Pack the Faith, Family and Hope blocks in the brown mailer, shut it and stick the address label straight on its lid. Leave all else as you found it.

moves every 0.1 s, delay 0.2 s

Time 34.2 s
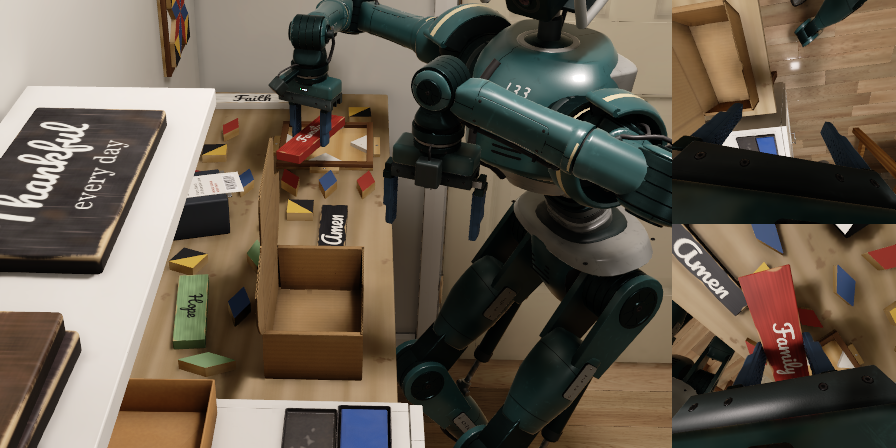C530 R486707678499600502410498543050e505667751 L533676552500600500593500464110e598638517

R507497443499483499500
R508497444499485500500
R509497444498486500500e477495446
R508497443499488499500e483486446
R507498443499490499500e487487446
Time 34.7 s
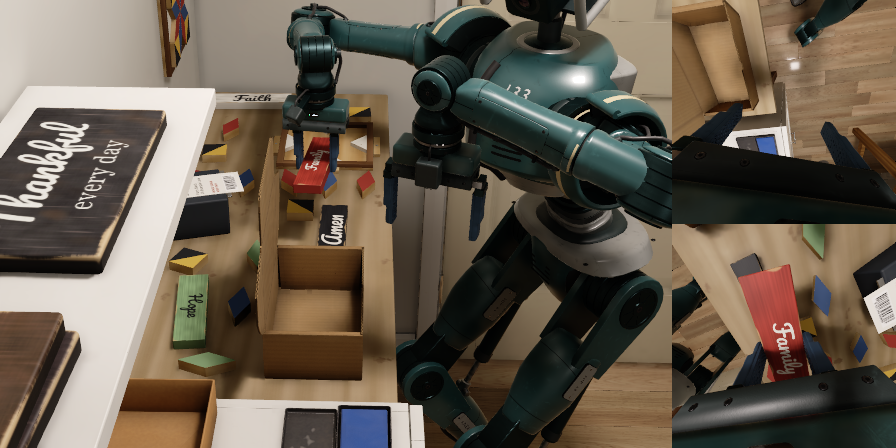C530 R490705648499600501401499514050e486667723 L534676552500600500593500464110e598639517

R506498443499494500500e492492444 Le500500500
R506499444
R505501444
R503500443
R501502443
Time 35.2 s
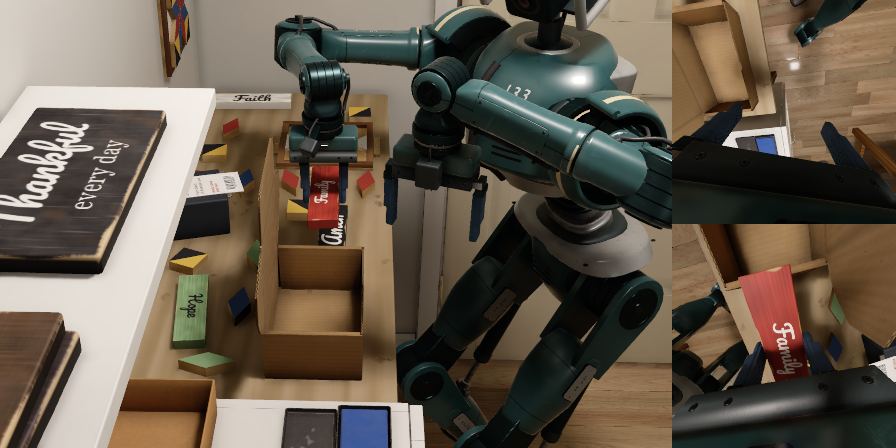C530 R494704618500600501400500501050e480663693 L534676552500600500593500465110e598639517

R499503443
R497505443
R496505444
R496505445
R496505449
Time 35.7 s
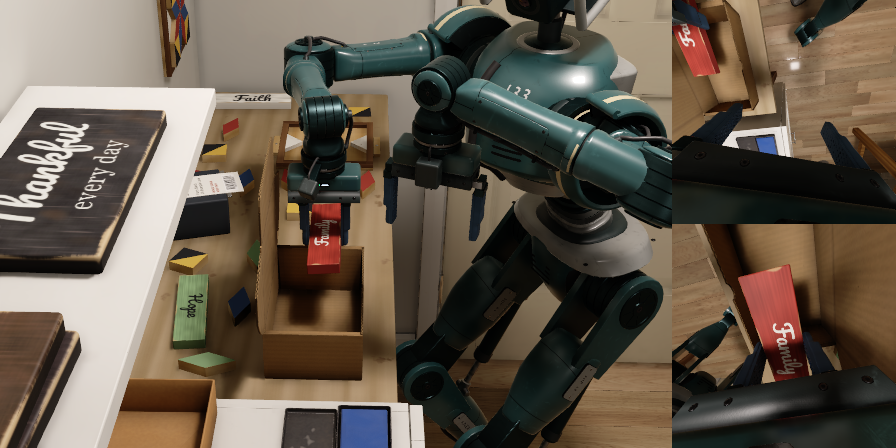C530 R494706584500600501400500501050e489661658 L534676552500600500593500464110e598639517

R497504469
R497501489
R497500500
hold
R499503500
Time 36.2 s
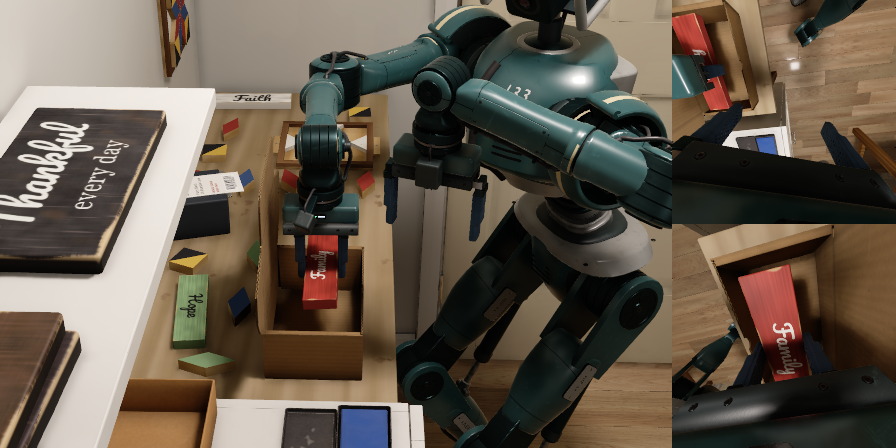C530 R493708570499600500400499501050e498661644 L534676552500600500593500464110e598639517

R498516500
R497532501
R498540501
R499540500
R500535500500501500500
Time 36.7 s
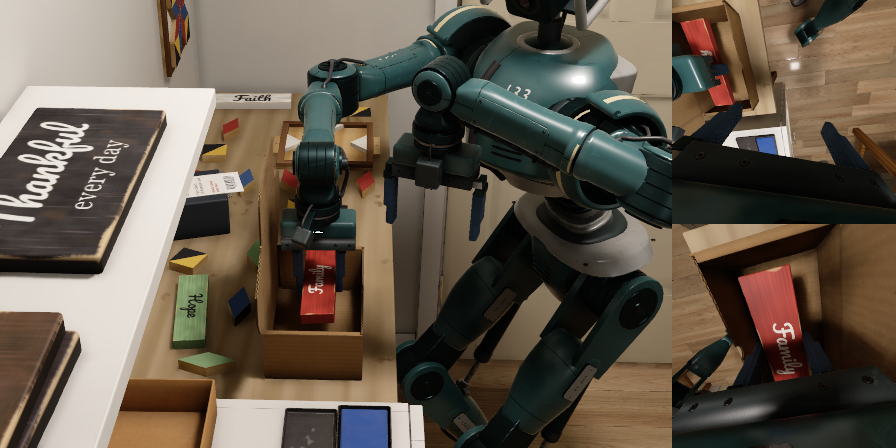C530 R492717570500600500400500501050e498665645 L534676552500600500593500464110e598639517

R500529500
R500521500
R501515500
R501508500
hold
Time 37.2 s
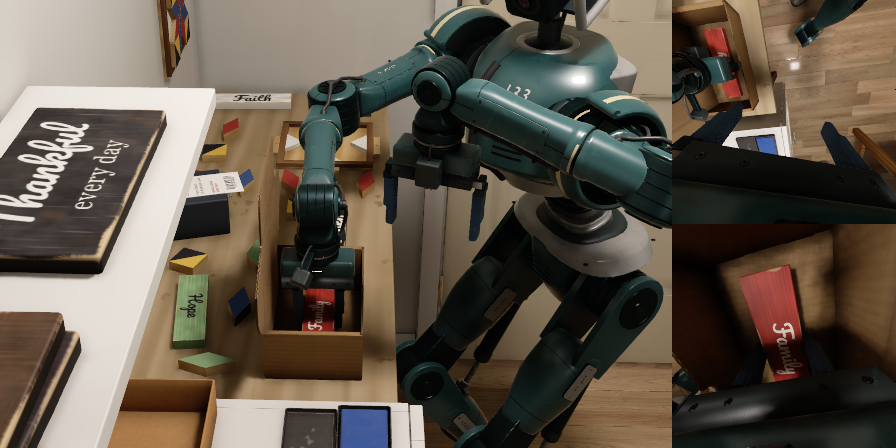C530 R492733570500600500400500502050e498673645 L534676552500600500593500464110e598639517

hold
R500500500500500500515
hold
hold
hold
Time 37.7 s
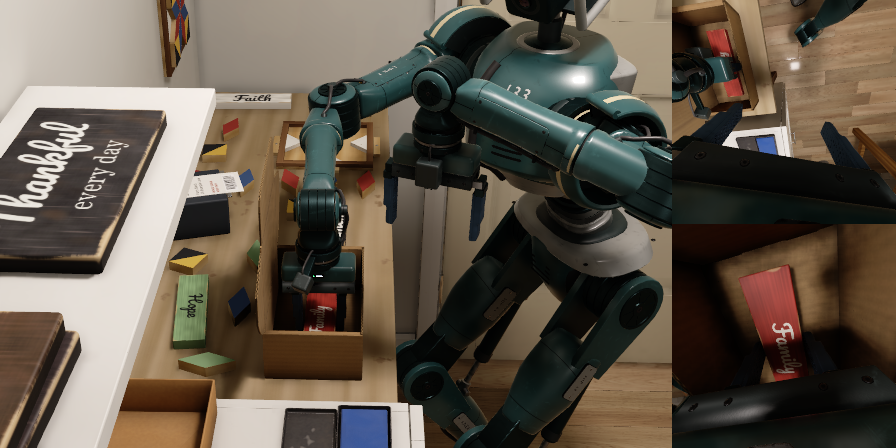C530 R492734570499600500400499502058e498674645 L534676552500600500593500464110e598639517

hold
hold
R499488500
R500467501
R501453508
R503451519
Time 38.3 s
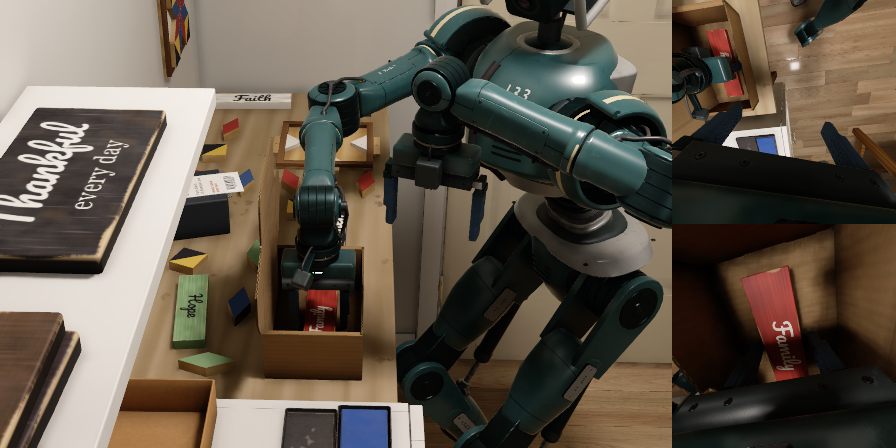C530 R492730570499600500400499502065e498674645 L534676552500600500593500464110e598639517

R503459531
R503469542
R503479550
R502486554
R502491555
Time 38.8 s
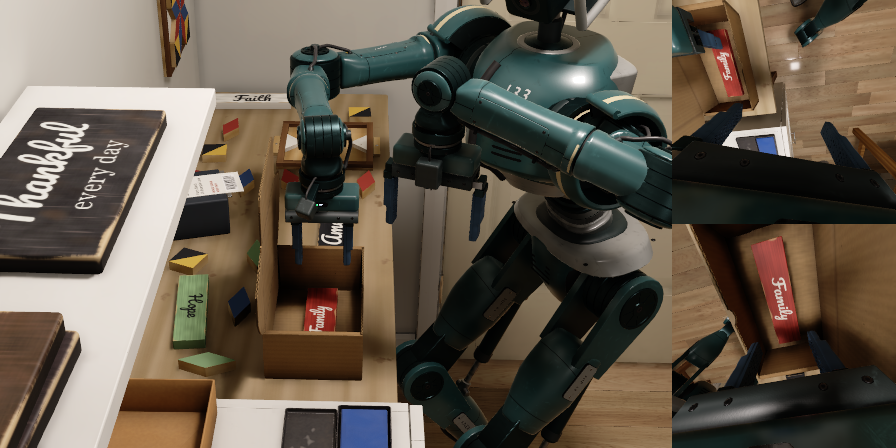C530 R494708588499600500400499502065e487662662 L534676552500600500593500464110e598639517

R502495555
R502498556
R500501556
R498502556
R497502556
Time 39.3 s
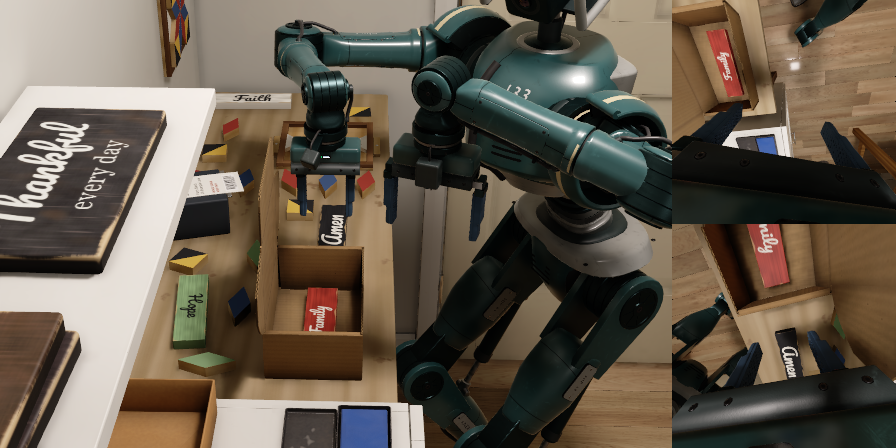C530 R494705614499600499400499502065e481662684 L534676552500600500593500464110e598639517

R495502556501502500500
R493502555501506500500
R491502555501510500500
R490502555501512500500
R489501554501514500500
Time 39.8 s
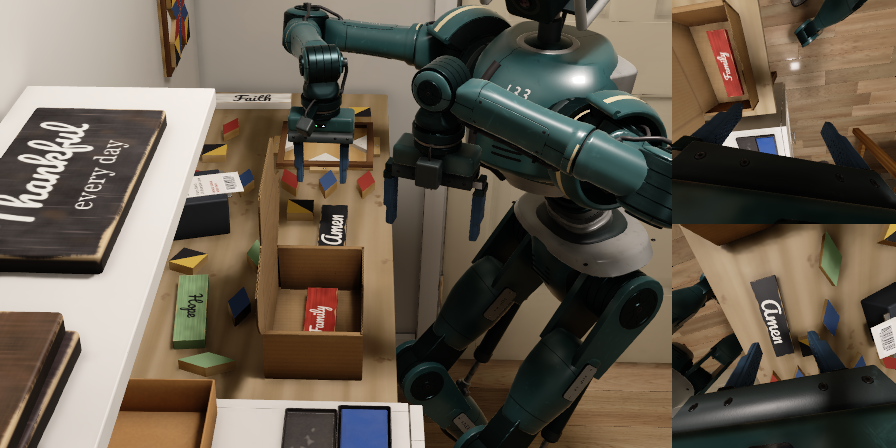C530 R491706647499600500401499511065e485664720 L534676552500600500593500464110e598639517

R488501554501516500500
R487502554501517500500
R487503554501517500500
R486503553501518500500
R485503553501518501500
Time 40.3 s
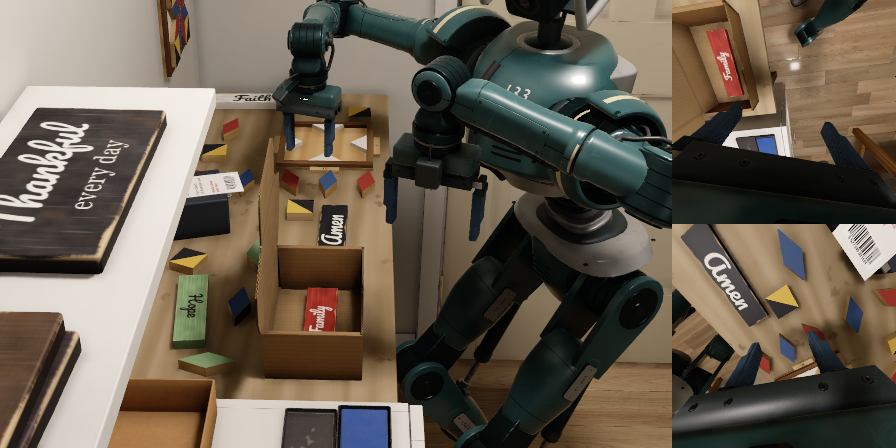C530 R485707673499600501407499536065e498666742 L534676552500600500593500464110e598639517

R484503553502518501500
R484502552502519501500
R485503552501519500500
R485503552501519501500
R484503552501519501500
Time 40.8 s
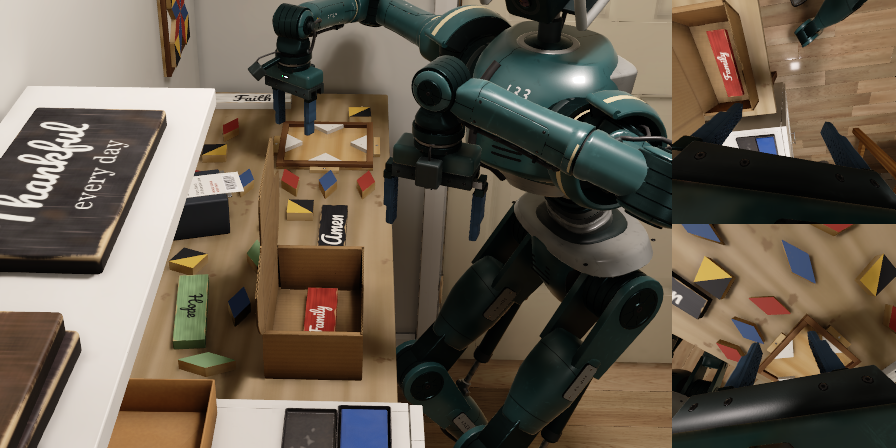C530 R476709704499600503426498568065e521666762 L534676552500600500593500464110e598639517

R483502551501519501500
R483502551501519501500
R483503552501519501500
R484503553501518501500e509502504
R483503553501517501500
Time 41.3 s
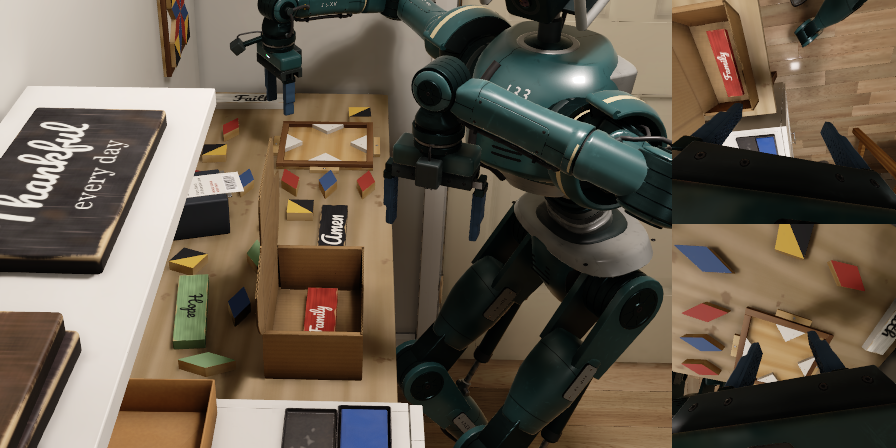C530 R467710732499600504455496589065e532664767 L534676552500600500593500464110e598639517

R483504552501517501500
R483505552501516501500
R483507552501515501500
R483508551501515501500
R483509550501512500500
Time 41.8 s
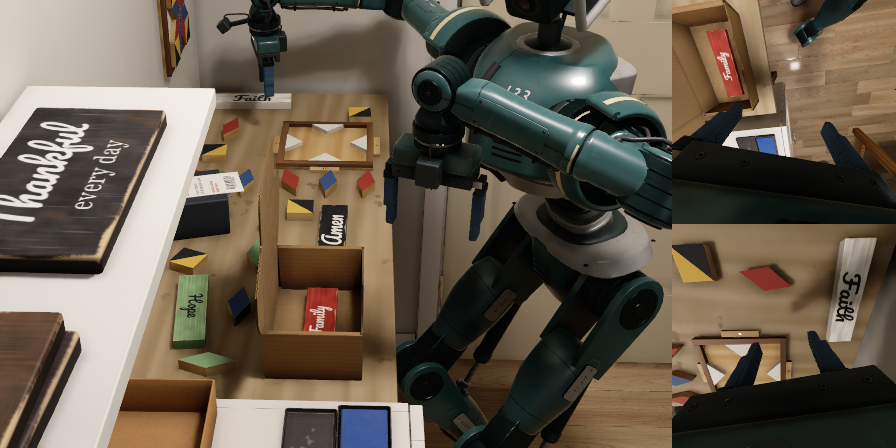C530 R459712757499600505481495598065e533665767 L534676552500600500593500464110e598639517

R484510549501507500500
R487509537501504501500
R493505517
hold
hold
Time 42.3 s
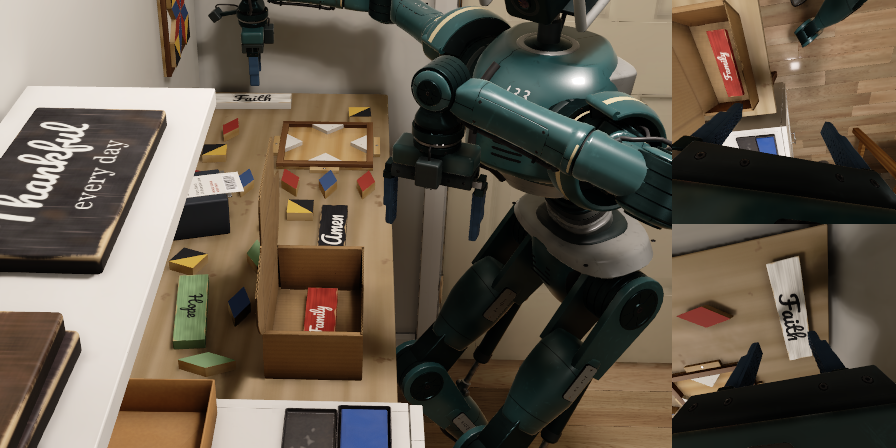C530 R451717781500600506498494600065e526666764 L533676552500600500593500464110e598639517

hold
R501515508500501500500
R502529514
R502535512
R500532505
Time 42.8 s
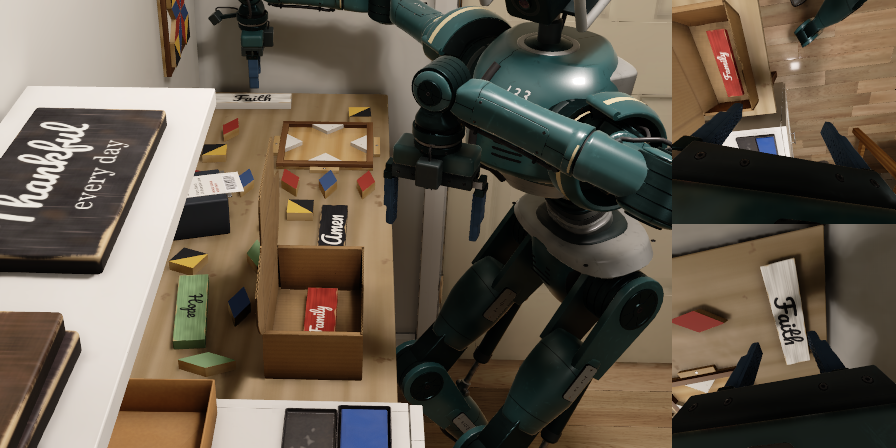C530 R452721783500600506498494600065e525666764 L534676552500600500593500464110e598639517

R500525502
R500518501
R500510500
hold
R500500500500501500500
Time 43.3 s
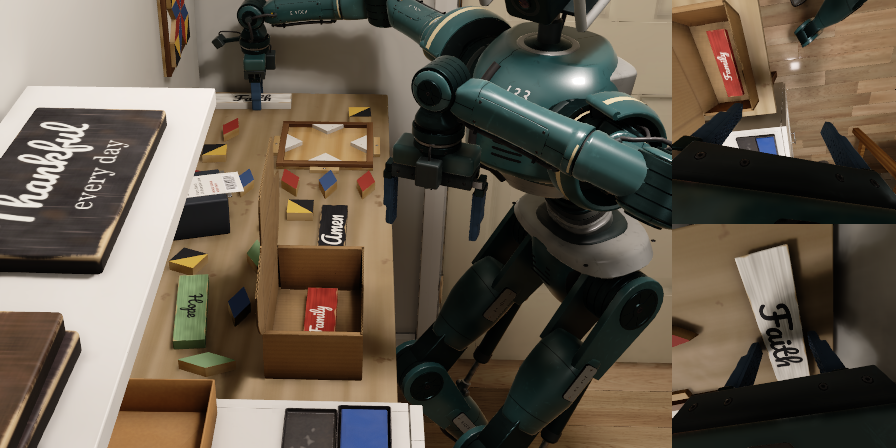C530 R452735785500600506498494600065e523667763 L534676552500600500593500464110e598639517

hold
hold
R500500500500500500460
R500500500500500500460
R500500500500500500460
R500500500500500500460
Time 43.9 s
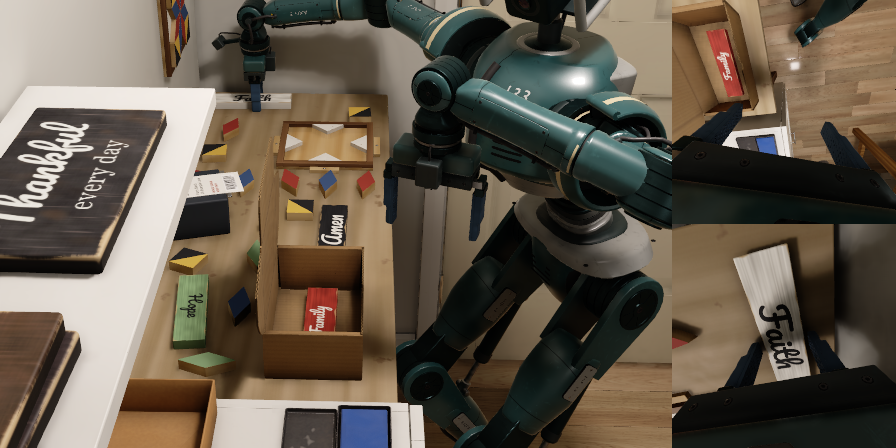C530 R452735785500600506499494600063e523667763 L534676552500600500593500464110e598639517

R500500500500500500490
R500500500500500500490
R500500500500500500490
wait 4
R501483495
R502467487500499500500
R506461474500497500500
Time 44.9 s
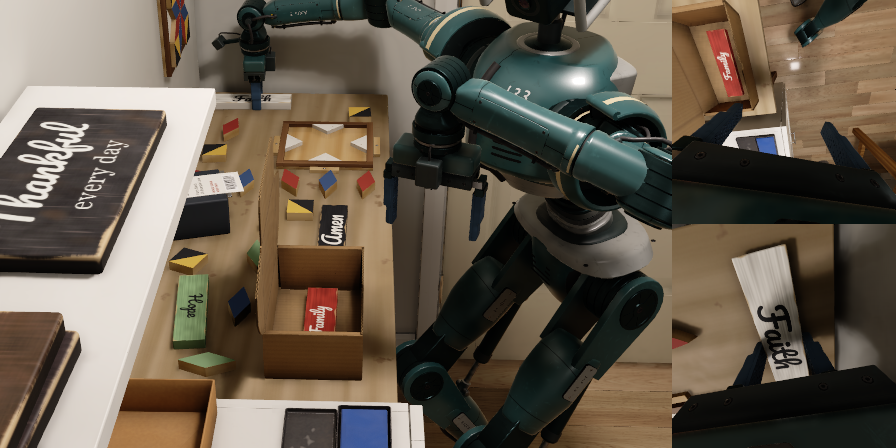C530 R452732785500600506499494600050e524667764 L533676552500600500593500464110e598639517

R511466461500495499500
R515474453499491499500
R517480450499487499500
R518485448499485499500
R519489447499484499500
